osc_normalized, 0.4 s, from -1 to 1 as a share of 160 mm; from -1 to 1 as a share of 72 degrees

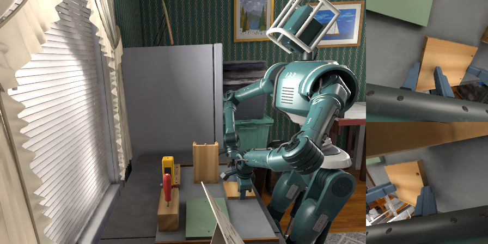R 317 -51 775, 2 61 -79, -2 -79 -61, 0. L 320 89 779, 0 -39 -92, -1 -92 39, 31. Base. Camera 555 1122 1351, 0 -97 -23, -100 1 -4

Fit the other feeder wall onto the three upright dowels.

[0.000, 0.001, -0.003, 0.000, 0.000, 0.000, 1.00, -0.003, -0.031, 0.213, 0.035, 0.001, -0.005, 0.45, 0.000, 0.000, 0.000]
